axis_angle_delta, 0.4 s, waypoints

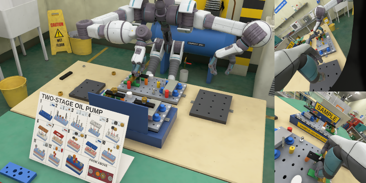R 711 34 85, 3 2 -100, 100 -9 3, 19, tips 24 30 133, 25 86 135, 9 54 92. L 717 501 197, -1 1 -100, -17 99 1, 40, tips 21 -28 153, 33 -88 155, 9 -88 155. Base. Camera 2013 506 877, -78 -29 -55, -35 94 -1

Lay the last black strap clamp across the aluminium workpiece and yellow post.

right position: 0.7 -5.5 3.9; rotation: -0.05 0.00 -1.00 8.3; gripper: 2.0; thumb: 0.0 0.0 0.0; index: 0.1 0.1 0.0; middle: 0.0 0.0 0.0
left position: 0.0 0.0 0.0; gripper: 4.0; thumb: 0.0 0.0 0.0; index: 0.0 0.0 0.0; middle: 0.0 0.0 0.0
base: 0.0 0.0 0.0
